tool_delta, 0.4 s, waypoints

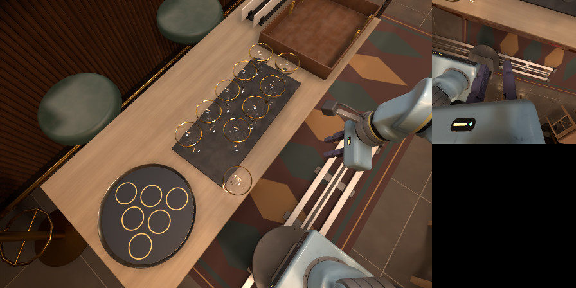R 252 480 195, -36 92 12, 22 -3 97, 27. Base. Camera 731, -5 93 38, 100 5 0

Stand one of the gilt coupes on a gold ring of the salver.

R523471561511546482500
